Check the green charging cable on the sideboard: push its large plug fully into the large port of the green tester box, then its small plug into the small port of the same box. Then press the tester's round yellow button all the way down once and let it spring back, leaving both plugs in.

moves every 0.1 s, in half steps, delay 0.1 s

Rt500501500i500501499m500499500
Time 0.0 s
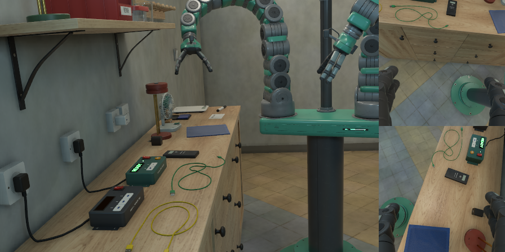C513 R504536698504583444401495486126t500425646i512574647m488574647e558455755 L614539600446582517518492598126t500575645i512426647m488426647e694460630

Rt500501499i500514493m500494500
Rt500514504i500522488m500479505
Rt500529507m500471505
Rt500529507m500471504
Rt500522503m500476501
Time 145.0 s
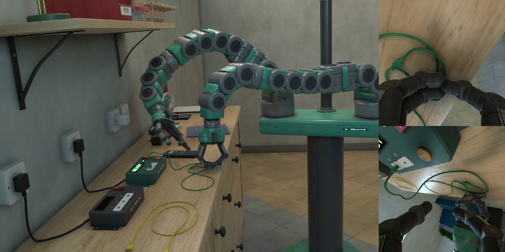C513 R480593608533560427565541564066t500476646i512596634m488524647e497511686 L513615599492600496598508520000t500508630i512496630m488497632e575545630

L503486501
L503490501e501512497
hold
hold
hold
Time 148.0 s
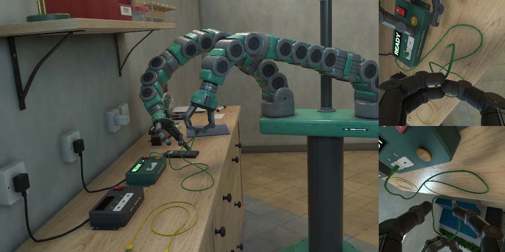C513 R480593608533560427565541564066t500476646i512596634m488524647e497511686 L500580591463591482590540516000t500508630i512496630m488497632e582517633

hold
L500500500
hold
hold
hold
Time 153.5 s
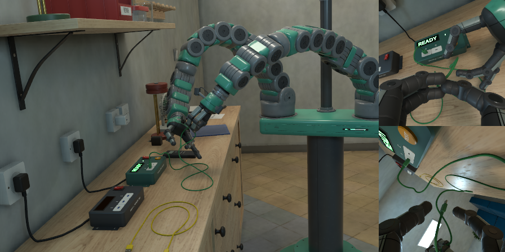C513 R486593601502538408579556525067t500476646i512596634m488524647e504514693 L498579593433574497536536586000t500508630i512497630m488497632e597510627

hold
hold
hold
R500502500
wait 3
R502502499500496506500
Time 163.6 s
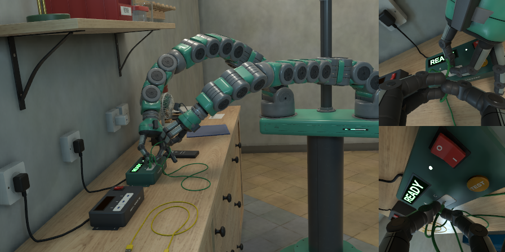C513 R461602593500582443585529543042t500490645i512596634m488504645e504514668 L474588587422562493529547583000t500508630i512497630m488497632e581539627

R500498500t500508497m500502497
Rt500509496
R500496500t500509496m500495497
Rm500489497
hold
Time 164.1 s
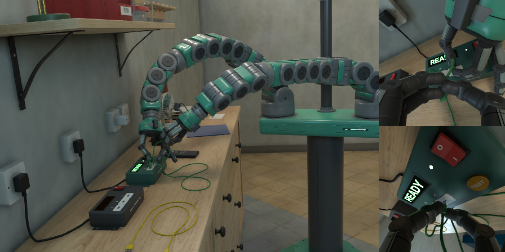C513 R461601593500582443585529543041t500495644i512596634m488510644e504514668 L474588587422562493529547583000t500508630i512497630m488497632e581539627

Rt500497501m500493500
Rt500496501m500489499
Rt500497500m500486498
Rt500502498m500486496
Rt500508495m500488494
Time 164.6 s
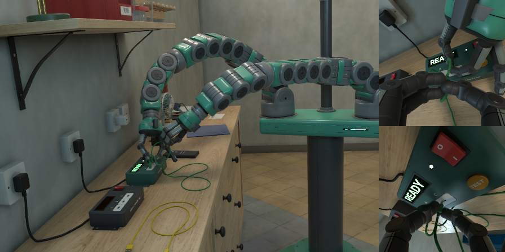C513 R461601593500582443585529543044t500488646i512596634m488503646e504514668 L474588587422562493529547583000t500508630i512497630m488497632e581539627

Rt500514492m500492493
hold
hold
hold
hold
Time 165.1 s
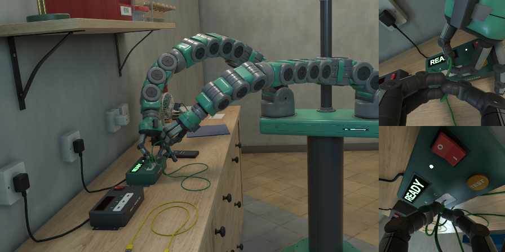C513 R461601593500582443585529543042t500492643i512596634m488505644e504514668 L474588587422562493529547583000t500508630i512497630m488497632e581539627

Rt500501502m500499500
Rt500503503
Rt500506502m500498499
Rt500510499m500496498
Rt500512495m500493496
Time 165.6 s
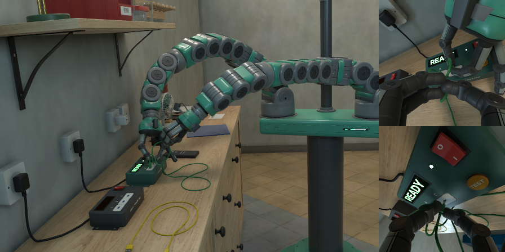C513 R461601593500582443585529543042t500492647i512596634m488507646e504514668 L474588587422562493529547583000t500508630i512497630m488497632e581539627

Rt500512491m500489494
hold
hold
Rt500494501m500492498
Rt500491502m500488496
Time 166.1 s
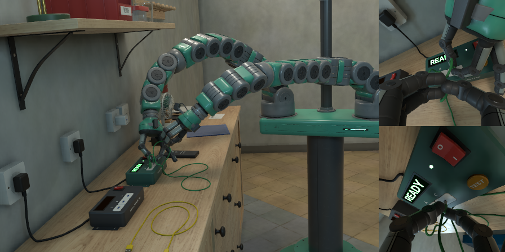C513 R461601593500582443585529543040t500496643i512596634m488509645e504514668 L474588587422562493529547583000t500508630i512497630m488497632e581539627

Rt500490503m500484495
Rm500485494
Rt500503500
Rt500514497m500495497
hold
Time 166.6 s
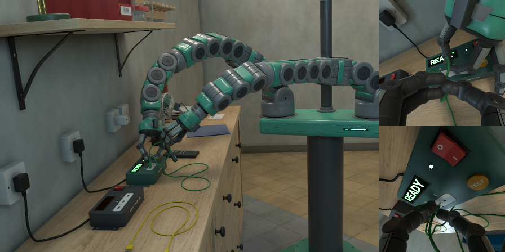C513 R461601593500582443585529543046t500484647i512596634m488498643e504514668 L474588587422562493529547583000t500508630i512497630m488497632e581539627

Rm500507501
Rm500508500
Rm500508500
Rm500503499
Rt500505498m500496499
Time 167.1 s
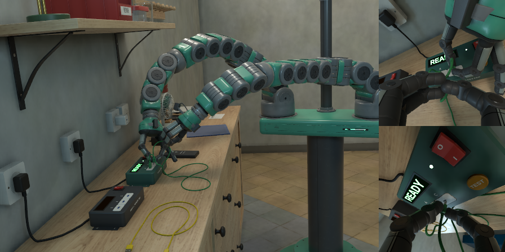C513 R461601593500582443585529543042t500495645i512596634m488511645e504514668 L474588587422562493529547583000t500508630i512497630m488497632e581539627

Rt500506498m500488498
Rt500493501m500487499
Rt500490500m500488500
Rt500489499m500487499
Rt500495497m500489498
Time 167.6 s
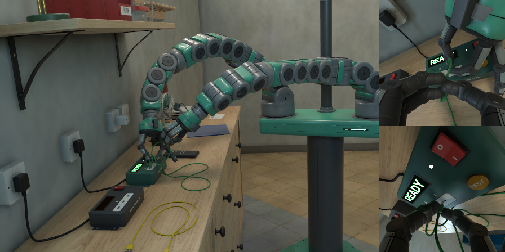C513 R461601593500582443585529543046t500487646i512596634m488503646e504514668 L474588587422562493529547583000t500508630i512497630m488497632e581539627

Rt500504496m500495498
Rt500513496m500503498
hold
hold
hold
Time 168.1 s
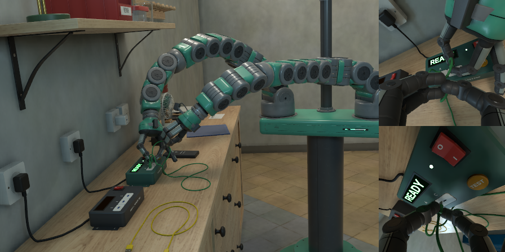C513 R461601593500582443585529543044t500490643i512596634m488505645e504514668 L474588587422562493529547583000t500508630i512497630m488497632e581539627

hold
hold
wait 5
R500500500501500496500
R500500500502500493500
R500500500504502492500
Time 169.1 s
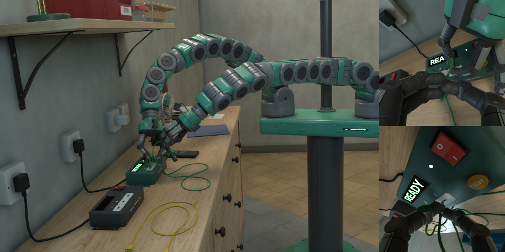C513 R461601593502582443586528543043t500491643i512596634m488506646e503514668 L474588587422562493529547583000t500508630i512497630m488497632e581539627

R500500500504502492500
R499498498503502490500
R497496499501502491500
R497496499502500493500e487500494
R500502500504500492500e490496489
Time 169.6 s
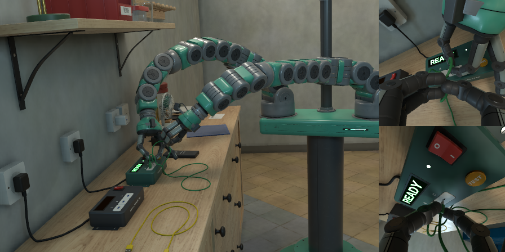C513 R461601593507583445589520542043t500491643i512596634m488506646e500516669 L474588587422562493529547583000t500508630i512497630m488497632e581539627

R504506501
L500500500
R500502500
L500500500
hold
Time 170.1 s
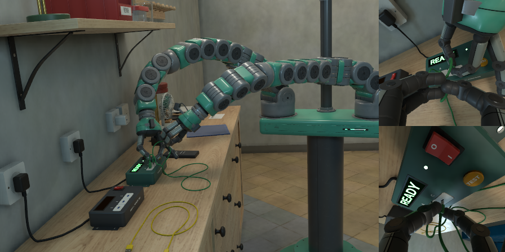C513 R462602593510584447589517542043t500491643i512596634m488506646e499515667 L474588587422562493529547583000t500508630i512497630m488497632e581539627

R500500500 L501500502
hold
L500500500
hold
R498500501
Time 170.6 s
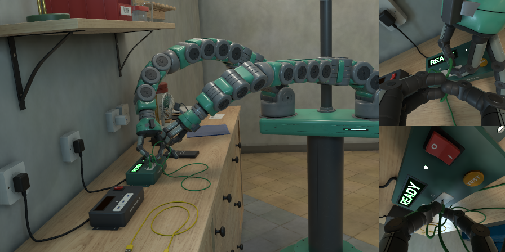C513 R462602593510584447589517542043t500491643i512596634m488506646e499516667 L474588587422562493529547583000t500508630i512497630m488497632e581539627

hold
hold
hold
R499494498499500498500
R499496498501500497500e499498492
R501504502503500497500e501502489
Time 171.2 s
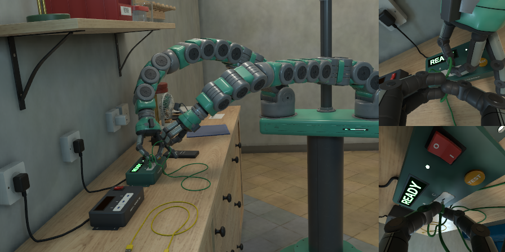C513 R461601593510584446589516542043t500491643i512596634m488506646e498516667 L474588587422562493529547583000t500508630i512497630m488497632e581539627

hold
R503504501 L500500500
L500500500
R501500502
hold
